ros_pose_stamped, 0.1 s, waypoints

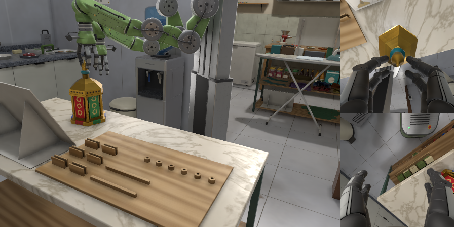R 451 -285 1000, 0 0 -100, 0 100 0, 126, tips 18 -74 147, 18 74 147, -18 74 147, -18 -74 147. L 561 -3 1089, 0 0 -100, 30 -96 0, 37, tips 19 27 147, 18 -26 147, -18 -26 146, -18 26 146. Base. Camera 729 1246 1315, -40 -84 -35, -91 42 3
right_pose: {position: {x: 0.4513, y: -0.2849, z: 0.9999}, orientation: {x: 0.000, y: -1.000, z: 0.000, w: 0.001}}
right_gripper: {position: 0.1261}
right_thumb: {thumb_x: 0.0184, thumb_y: -0.0738, thumb_z: 0.1467}
right_index: {index_x: 0.0184, index_y: 0.0737, index_z: 0.1467}
right_middle: {middle_x: -0.0184, middle_y: 0.0737, middle_z: 0.1467}
right_ring: {ring_x: -0.0184, ring_y: -0.0737, ring_z: 0.1467}
left_pose: {position: {x: 0.5607, y: -0.0035, z: 1.0894}, orientation: {x: -0.989, y: -0.149, z: 0.001, w: 0.002}}
left_gripper: {position: 0.0370}
left_thumb: {thumb_x: 0.0189, thumb_y: 0.0266, thumb_z: 0.1466}
left_index: {index_x: 0.0184, index_y: -0.0264, index_z: 0.1468}
left_middle: {middle_x: -0.0184, middle_y: -0.0262, middle_z: 0.1463}
left_ring: {ring_x: -0.0184, ring_y: 0.0262, ring_z: 0.1461}
base: {forward: 0.0000, left: 0.0000, turn_left: 0.000}

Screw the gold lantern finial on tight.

right_pose: {position: {x: 0.4513, y: -0.2846, z: 0.9999}, orientation: {x: 0.000, y: -1.000, z: 0.000, w: 0.000}}
left_pose: {position: {x: 0.5684, y: -0.0139, z: 1.0899}, orientation: {x: -0.874, y: -0.486, z: -0.001, w: 0.002}}
left_gripper: {position: 0.0373}
left_thumb: {thumb_x: 0.0189, thumb_y: 0.0269, thumb_z: 0.1466}
left_index: {index_x: 0.0184, index_y: -0.0267, index_z: 0.1468}
left_middle: {middle_x: -0.0184, middle_y: -0.0257, middle_z: 0.1465}
left_ring: {ring_x: -0.0184, ring_y: 0.0257, ring_z: 0.1463}
